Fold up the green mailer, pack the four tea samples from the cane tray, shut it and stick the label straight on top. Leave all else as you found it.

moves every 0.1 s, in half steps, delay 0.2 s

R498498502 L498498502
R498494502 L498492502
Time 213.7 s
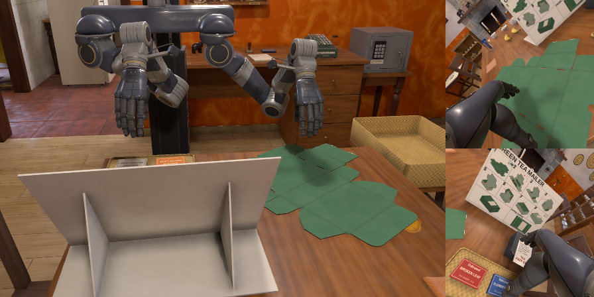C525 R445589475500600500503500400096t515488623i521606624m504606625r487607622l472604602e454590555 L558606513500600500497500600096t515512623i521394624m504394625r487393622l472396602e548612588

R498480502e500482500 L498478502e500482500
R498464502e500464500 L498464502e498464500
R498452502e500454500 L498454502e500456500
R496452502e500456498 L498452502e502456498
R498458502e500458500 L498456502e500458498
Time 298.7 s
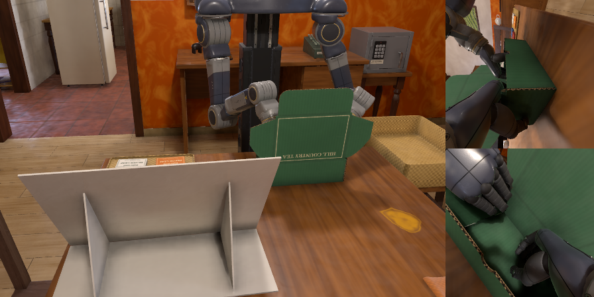C525 R544633495500600500546500411023t516528624i521567625m504566625r487567622l472569609e498621575 L581627495502569427598514516025t516472623i520431626m504433625r488436622l472434610e624617604

Rt501502499i501500500
hold
Ri501500500 Li500502499
Rt500502500 Li500503499
R500500500t500506499i500498500m500499500 L500500500500500500500i500504499
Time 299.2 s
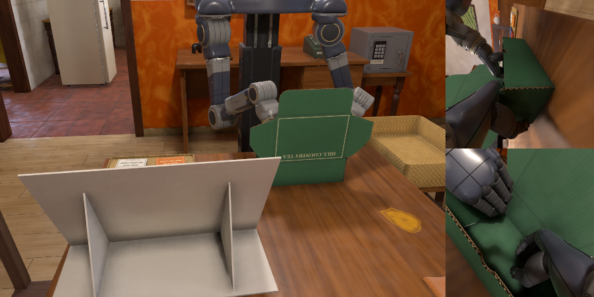C525 R544633495500600500546500411024t516527624i521566625m504566625r487567622l472569609e498621575 L581628495503569428598513517031t515475625i521428626m504431625r488430622l472429610e624617604

Rt500509498i500497499m501498499
Li500504500
Ri500498500m500499500
Rt500502500 L500500502
R500502502t499492502i500503501m500502501 L500502502
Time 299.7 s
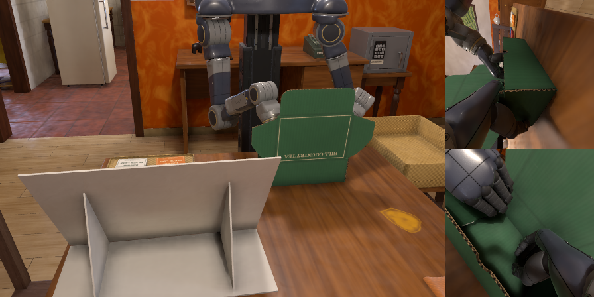C525 R544633494500600501546500411014t516535622i521563624m504564624r487567622l472569609e498621575 L581628494503569428598513517030t515476625i521431625m504430625r488430622l472429610e624617604

R500510502i500504501 L504504502
R500518506i500505501 L506506502500500498500
R500518506500500500500t500495502i500506502m500502501 L504506502
Rt500494502i500507502m500502501 Li500503499
Rt500492503 Li500504499
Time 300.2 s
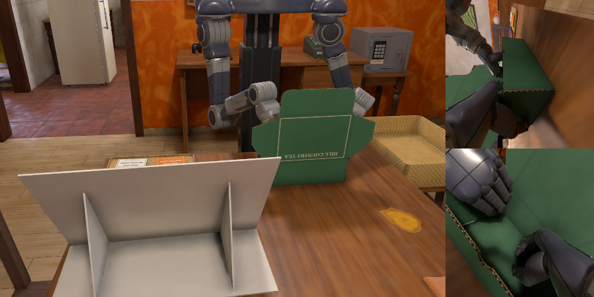C525 R544633495501600499545499411017t515532623i521563624m504565625r487567622l472569609e498621575 L582628495504569427598512517031t515476625i521430626m504430625r488430622l472429610e624617604

Rt500491502i500507501 Lt500494500i500503500m500505500r500506500l500505500
Rt500490502i500507501m500502501 L500504500t500488500i500501500m500512500r500512500l500512500
Rt501490502i500506501m500501500 Lt500496500m500503500r500505500l500504500
Rt501489502 Lt501492497i500506498m500500498
Rt501488502 Lt503481492i500512497m500502497r500498499
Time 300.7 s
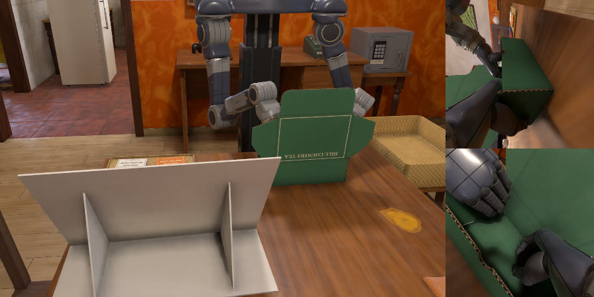C525 R545633495501600499546498411020t514532623i521567625m504566625r487567622l472569609e498621576 L582628495504569427598512517024t514472625i521430626m504434626r487438622l472436610e623617604

Rt501487502 Lt504472488i500516495m500507496
R498520506m500499500 Lt504475490m500507498r500502499
Rt502487503 L496500502t504475491i499516496m500508498r500504499l500502500
Rt502486503i501504501 L496500502t504476491
L496502502
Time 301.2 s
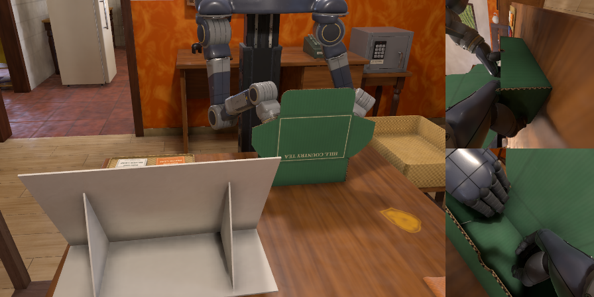C525 R545633494501600499546498411021t514530623i521567625m504567625r487567622l472569609e498621575 L583629495504569428598512517019t514467623i521433625m504434624r487436621l472434610e624617604

Rt502485502 Lt505475490i500513496
Ri500501500 L496504500
Rt503484502 L496508500
Rt503484502i500501500 L496518502
Rt503483502i500499500 L496530500
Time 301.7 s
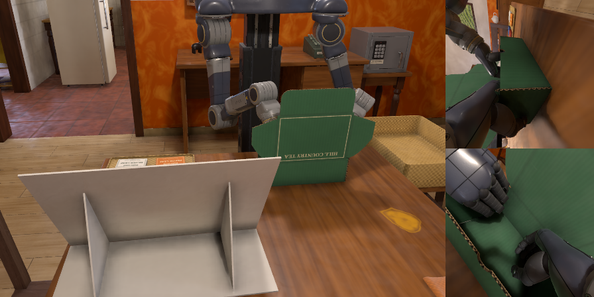C525 R545633494501600499546498411022t514530624i521569626m504566625r487567622l472569609e498621575 L583629495505569428598512517017t513467623i521435625m504436624r487438621l472436610e623617605

L496538500t505476490m501504498r501503499
L498544500t506477491
Ri500498500 L498548498
L498548496t509477492i500507498m500504500l500503500
Rt501490502 Lm500503500
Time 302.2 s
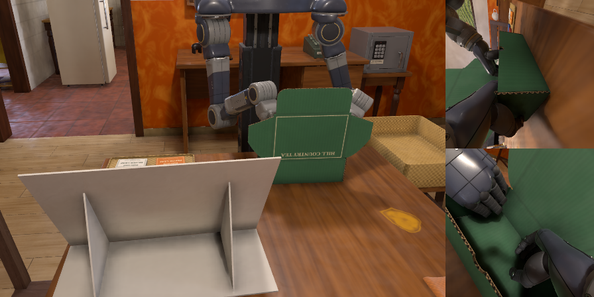C525 R545633495501600499546499411028t516523625i521568626m504566625r487567622l472569609e498620575 L582631496506571430597512521006t508463621i521445622m505440623r488439621l472436610e622617605

Rt500491502 L498542494t511478492
Rt500492502 Ll501503499
Rt499493501 Ll501502499
Lt508484495i500504499r500501500
Rt499493501 L498540494t502495499i500501500m500501500l500500501
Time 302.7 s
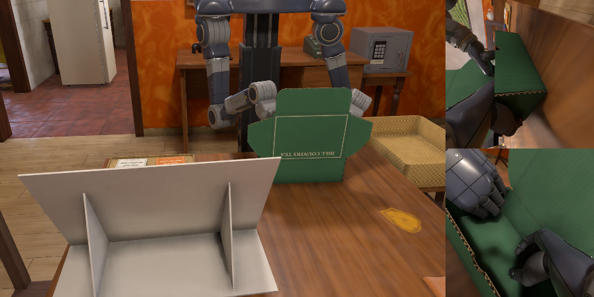C525 R544633495501600499546499411027t516524626i521566626m504566625r487567622l472569609e498621575 L583631496509571430598507520004t507462621i521445623m505441623r488439621l472438609e622617604

Rt499494500 L498538494t500501500i500499500m500499500r500499500l500498501
Rt499495500 L498532494t500502500i500498500m500497500r500497500l500497500
Rt498495500 L500526494t501502500i500496500m500496500r500495500l500496500
Rt498496501 L500520494t502504500i500495500m500495500r500495500l500494500
Rt498497501 L502514494t506508501i500492501m500494501r500495500l500492500
Rt498498501 L502508492t509510502i500492502m500494502
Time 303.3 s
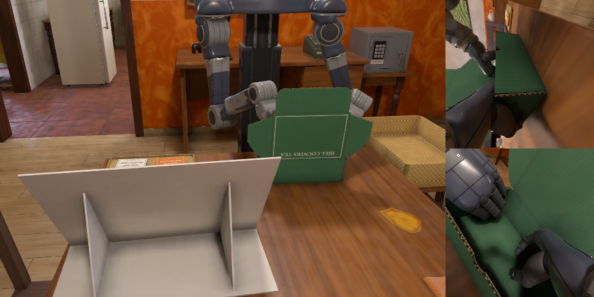C525 R545633495501600500546499411027t516524625i521566626m504566625r487567622l472569609e498621575 L582632496507573432598509519010t505466622i521443623m505439623r488436621l472435610e623617604

Rt499499500 L502496492t507506502i500494502r500497501l500497499
Rt499500500 L504474494488504500500i500496501l500500499
L504448496
Rt499502500 L502434498494500502500m500499500
R498522502500500502500 L502432498498498504500t500505500i500494500m500494500r500495500l500495500
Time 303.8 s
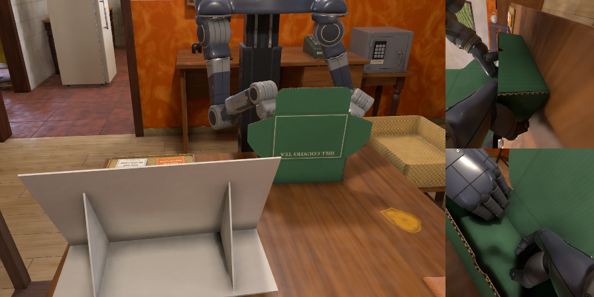C525 R545633495501600500546500411028t515523625i521566626m504566625r487567622l472569609e498621575 L582629495504571430598511517029t514476624i521432625m504432625r488430622l472428609e624617603

R498520502504502502500t499503500i500501499 L508440500502494508500t500508500i500491500m500491500r500492500l500492500
R500520502506504502500t499504500 L516452499504490512500
R502520502508506504500t500505500 L522468501509486516500
R504518504510508506500t500507500 L528478503513482520500
R504518504512508506500i500502501m500501501 L532484503515480522500
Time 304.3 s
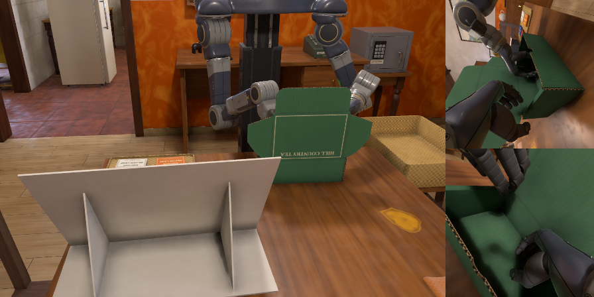C525 R545633495500600502544502410028t514523625i521566625m504566625r487567622l472569609e499620574 L584613495503572430596517522043t514482624i521424625m504424625r488423622l472421609e630614598

R504516506514508506500t501505500 L532486503515480524500
R506516506516508505500t501500500i500504502m500503502 L534488503515478524500
R506516506516508505500 L536488501515478524500
R508518506516506505500t500498499i500505502m500504502r500501500 L534488503515478524500
R508518506518506505500i501506502 L534488503515478524500
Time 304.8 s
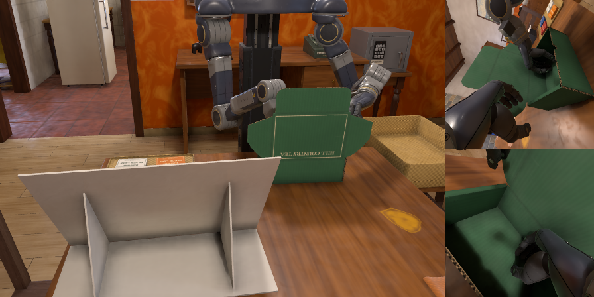C525 R546633494497599511536512408019t515530625i521564624m504565624r487566622l472569609e502618568 L593608496499581441585532542046t514483624i521423625m504422625r488422622l473420609e630614599

R508518508518508505500r500502500 L534488503515478524500
R508518506518508505500t500499500i501508503m500504502r500503500 L536488501515478524500
R508518506518506505500 L536488501515478524500
R508518506518506505500i502509503m500505503r500504500 L536488503515480524500
R508518508518506505500i502511502 L534490503515480524500e514492502
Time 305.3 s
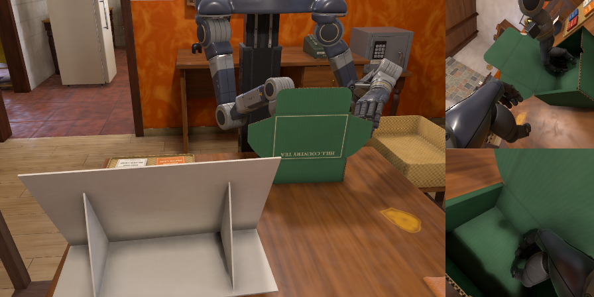C525 R548632495495597523528523407021t515528624i520563624m504565624r488565621l472569609e506616563 L602605497491587452565542564046t514483624i521423625m504422625r488422622l473420609e630614599

R508518508516506505500m500505502 L530492501513482520500
R506520506514504506500i502512502r500504501 L522494501510486514500
R504520506512500504500 L514496502506492510500
Ri501513502m500506502
hold
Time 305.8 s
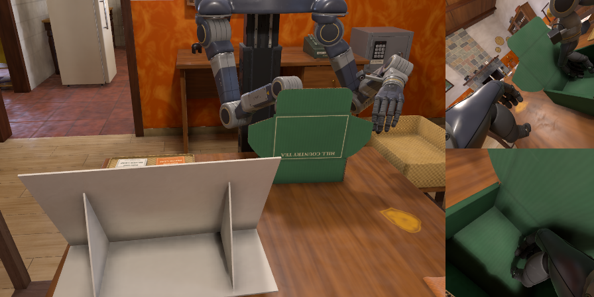C525 R549632495493594532520533408022t515527624i521563625m504565625r488567621l472569609e509613558 L611602498481590461544544579046t514483624i521423625m504422625r488422622l473420609e633612600

Ri501514502
Ri501514503m500506503
Ri501515503
Rm500507503
Ri501516503
Rr499501500
Ri501517503
hold
Ri501518503m501507503
Rr500501500
Ri501519503m501508503 L500502488
Rr501500500 L499500472500502500500
